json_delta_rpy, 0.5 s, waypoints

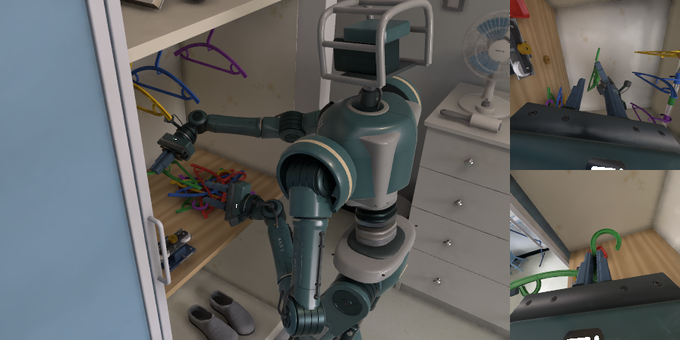R 591 198 245, 4 93 -37, 100 -6 -6, 8. L 392 194 237, 100 10 -1, 4 -31 95, 36. Base. Camera -388 1065 1084, 48 -68 -55, -82 -57 -1

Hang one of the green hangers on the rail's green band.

{"right": {"position": {"x": 0.2, "y": 0.0, "z": -0.2}, "grip": 0.00}, "left": {"position": {"x": 53.2, "y": 5.0, "z": 3.5}, "rotation": {"roll": 1.2, "pitch": 0.5, "yaw": -1.2}}, "base": {"forward": 0.0, "left": 0.1, "turn_left": 0.0}}
